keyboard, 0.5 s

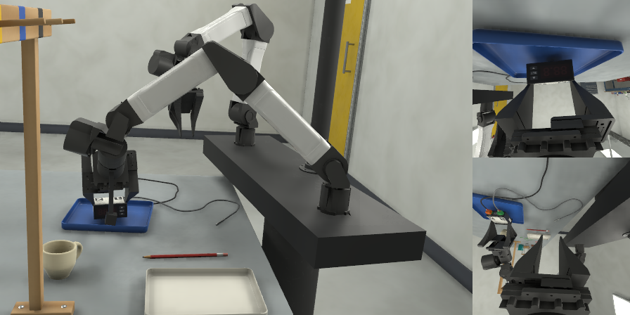R -115 292 1366, 23 72 -65, 96 -4 29, 32. L -263 412 1105, -21 66 72, -95 2 -30, 70. Camera 464, 2 25 97, 100 -8 0

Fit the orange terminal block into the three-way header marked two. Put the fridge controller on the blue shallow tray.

R> x1 L> a6 f13 j2 x7
